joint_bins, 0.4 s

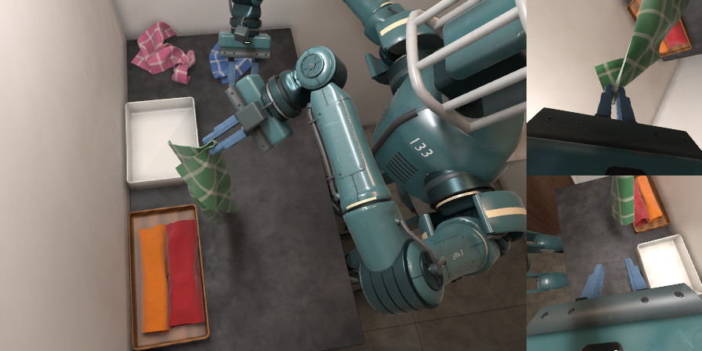R joints 88 70 -71 112 117 -75 -45, 424 -205 280, 12 60 -79, 99 -7 11, 38. L joints 127 18 -88 97 -106 96 -68, 505 41 470, 78 12 -61, -42 83 -37, 10. Torso joints 325. Camera 511 372 1063, -12 -40 -91, -99 15 6

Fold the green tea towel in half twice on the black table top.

128 128 128 128 128 128 128 89 135 120 114 128 113 133 104 12 128
